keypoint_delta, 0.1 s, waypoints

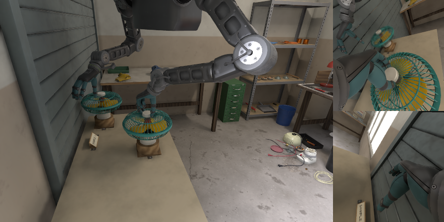R -378 335 887, -8 97 -25, -31 -26 -92, 96, tips 15 -12 123, 21 106 124, 4 106 125, -13 107 122. L -85 393 839, 0 100 1, 79 0 -61, 41, tips 15 -18 124, 24 -75 125, 5 -73 125, -10 -43 55. Base. Camera 608, 1 42 91, 100 -2 0

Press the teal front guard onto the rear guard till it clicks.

R500500499501499502499500502 L501500500487500509513500489t501500500i500501500m500501500r500501501 B500500500
